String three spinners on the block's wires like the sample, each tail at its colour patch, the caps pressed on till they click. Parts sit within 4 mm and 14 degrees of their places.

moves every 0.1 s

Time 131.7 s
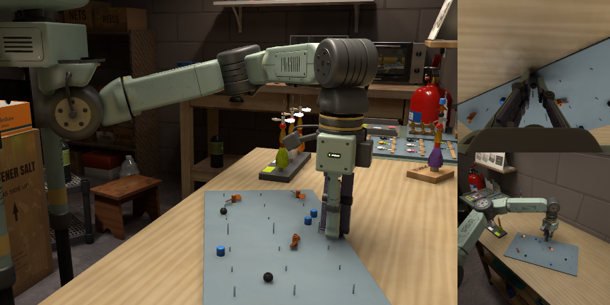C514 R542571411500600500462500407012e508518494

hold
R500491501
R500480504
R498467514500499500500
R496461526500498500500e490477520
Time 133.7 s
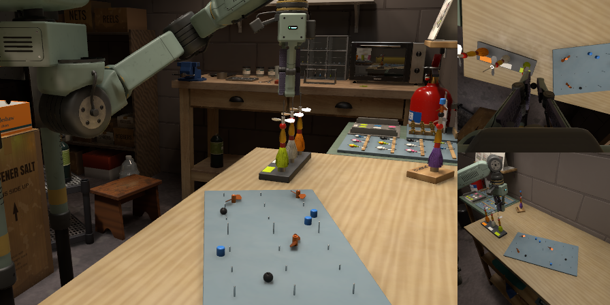C514 R532527488500600499495499400012e472501546

R499502517
R500503507501500500500
hold
hold
hold
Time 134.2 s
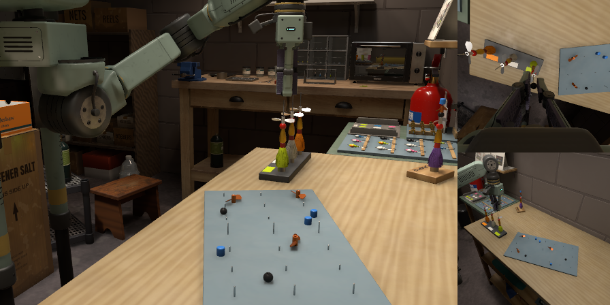C514 R532527492500600500495500400012e470502548

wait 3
R500504500
R500507500
R500509501
R500510501
R500516500
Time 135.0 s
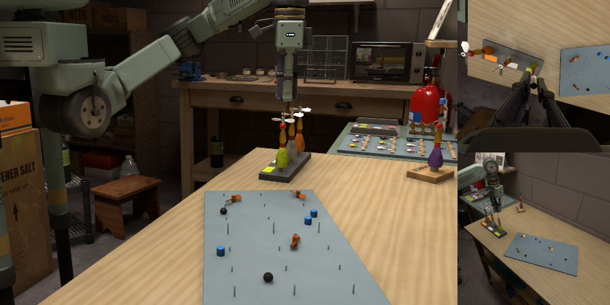C514 R532530492500600500495500400012e470503549

R499520500
R499519500
R499513500500500500510
R499507500
hold
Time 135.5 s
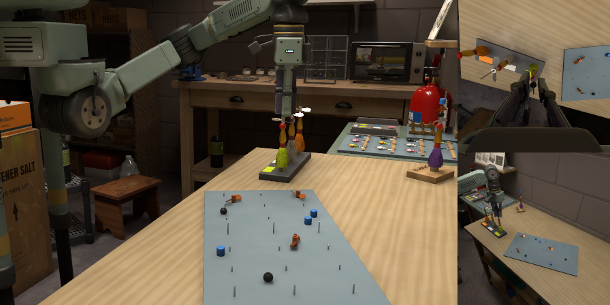C514 R532538492500600500495500400015e470507551

hold
hold
hold
R500490500
R500480499
R500474498
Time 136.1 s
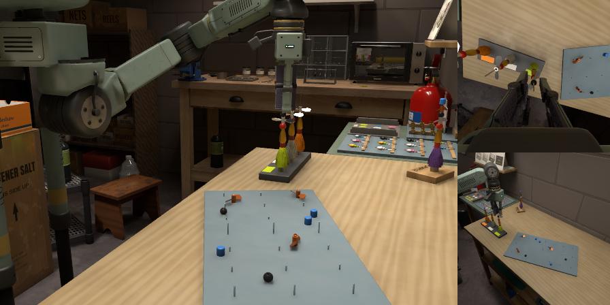C514 R532534492500600500496500400022e470505550

R499475494
R497483480
R495493464500501500500e512487483
R494502451500502500500e517489479
R493505447500502500500e519491476
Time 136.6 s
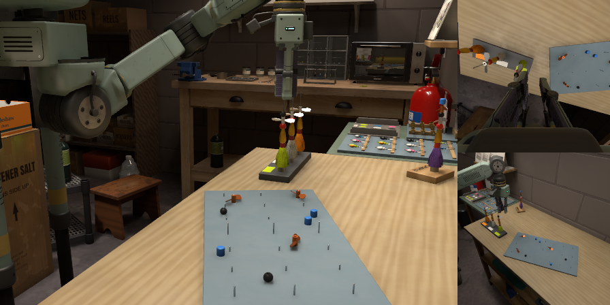C514 R530527479500600500494500400022e475499543

R492507445500502501500
R491508444500502500500
R491509444499503500500
R492510446499503500500
R492511445
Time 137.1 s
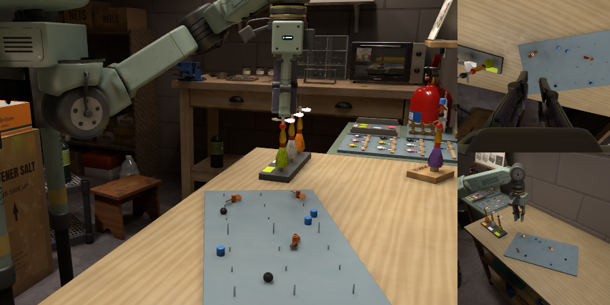C514 R526531453500600501490500400022e487496527

R492511446499502500500e518495464
R492511446499503500500e522504462
R493512447e525512459
R493515446499502500500e523513457
R492516446500503499500
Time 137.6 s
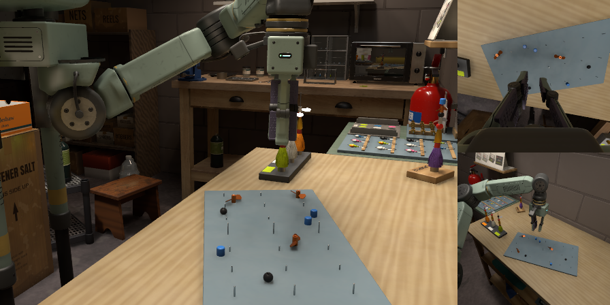C514 R522538422499600500486500401022e498499506

R492516446500503499500
R492517447499502500500
R493519448499502500500
R493521449499503499500
R493525449499503499500
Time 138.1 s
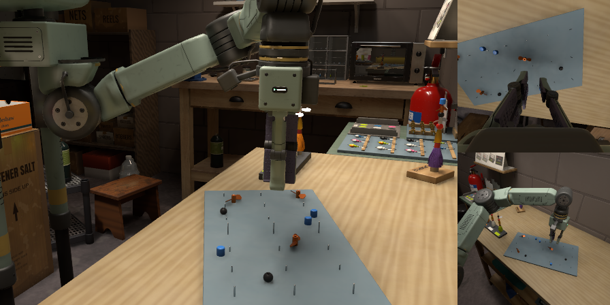C514 R518547397499600501482501402022e503503481

R494527454499502499500
R495529462499502500500
R496529473
R499523485
R500516494
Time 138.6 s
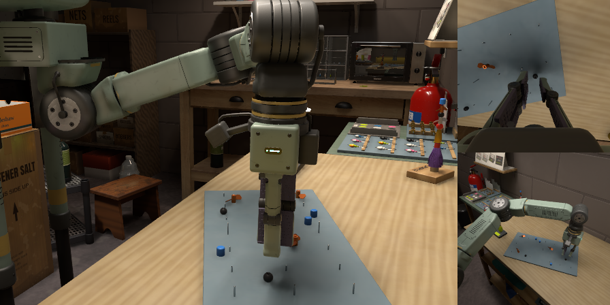C514 R515562377499600501479500402022e504510466

R501508499
hold
hold
hold
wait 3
R500506500
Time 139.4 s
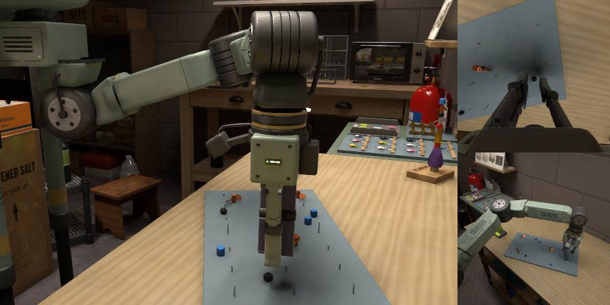C514 R515564376500600500479500402022e505511466

R500511500
R500514500
R500513500
R500511499
R500508500500500500478
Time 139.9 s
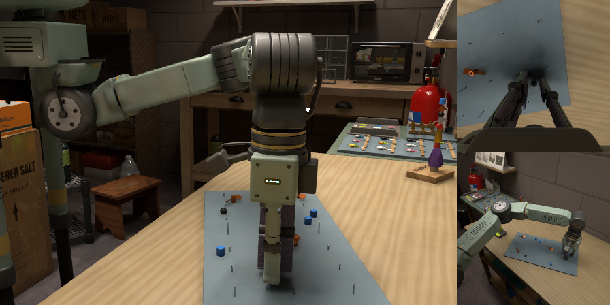C514 R515569376500600500479500402022e506514466

R500504500
R500502500
hold
hold
R500491501
